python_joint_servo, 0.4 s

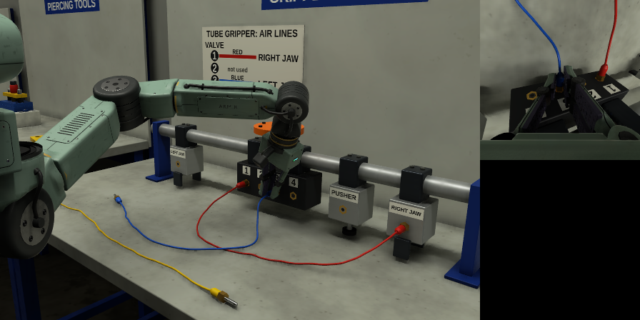R joints -31 111 93 87 -88 -100 -54, 815 -41 910, 21 38 -90, -5 92 38, 12. Torso joints 579. Base. Camera -12 -702 1263, 71 65 -26, 68 -74 0
arm.servo_j([-0.539, 1.942, 1.621, 1.514, -1.541, -1.740, -0.941])
arm.gripper.move(0.012)
torso.move(0.579)
base.move(0.000, 0.000, 0.000)

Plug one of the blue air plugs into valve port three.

arm.servo_j([-0.562, 1.954, 1.626, 1.559, -1.530, -1.708, -0.967])
arm.gripper.move(0.000)
